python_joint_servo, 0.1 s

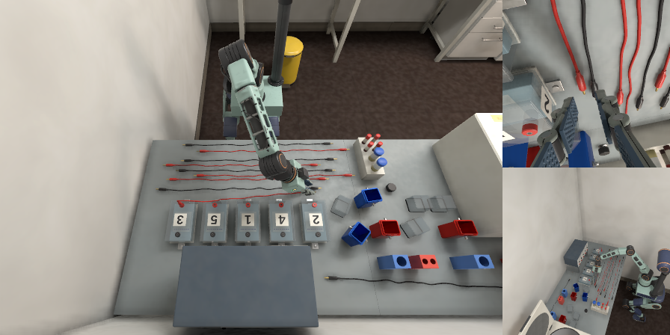R joints 15 38 33 83 17 61 -90, 570 227 57, -5 57 -82, -100 -7 0, 27. Torso joints 137. Base. Camera 887 5 889, -44 0 -90, 0 100 0
arm.servo_j([0.257, 0.657, 0.579, 1.442, 0.302, 1.065, -1.577])
arm.gripper.move(0.027)
torso.move(0.137)
base.move(0.000, 0.000, 0.000)

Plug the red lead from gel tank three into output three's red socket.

arm.servo_j([0.259, 0.656, 0.576, 1.476, 0.309, 1.012, -1.576])
arm.gripper.move(0.023)
